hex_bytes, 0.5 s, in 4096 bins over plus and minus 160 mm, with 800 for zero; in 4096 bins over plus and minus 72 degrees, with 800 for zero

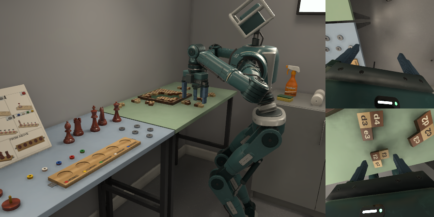R 241 515 1829, 0 100 0, 59 0 81, 74. L 147 360 1266, 0 100 -1, 67 0 -74, 110. Base. Camera 1373, 1 31 95, 100 -2 0

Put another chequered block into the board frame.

7F980589180080080054E800800800800800800000800800800
